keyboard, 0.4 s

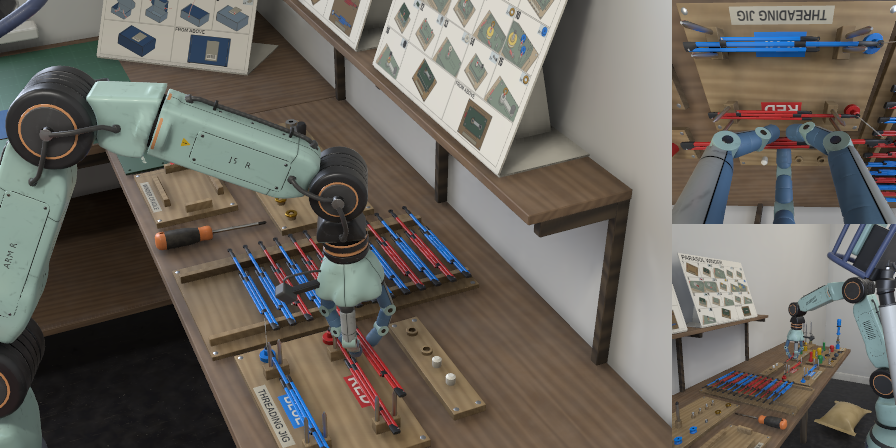R -2 863 1073, 7 100 1, 14 -2 99, 16, tips 0 -14 145, 12 5 145, -18 10 147. Base. Camera 952, -2 53 85, 100 4 0

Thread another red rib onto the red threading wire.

> f6 x15
